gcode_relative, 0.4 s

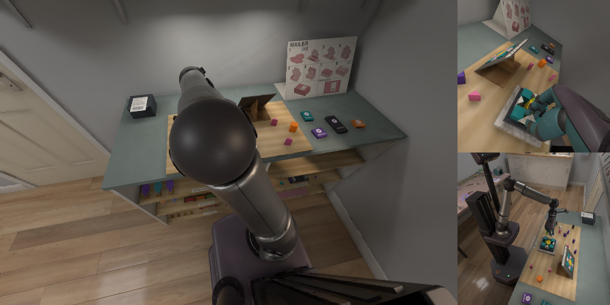R 499 48 958, 12 4 -99, -4 -100 -4, 6, tips 15 34 124, 24 54 126, 6 56 125, -10 42 59, -22 41 54. Base. Head -12 54. Camera 12 140 1418, 57 -12 -81, -20 -98 0

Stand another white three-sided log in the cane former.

G91 G1 X-5.1 Y-0.1 Z-2.6 A0.0 B0.2 C0.6 S0.0
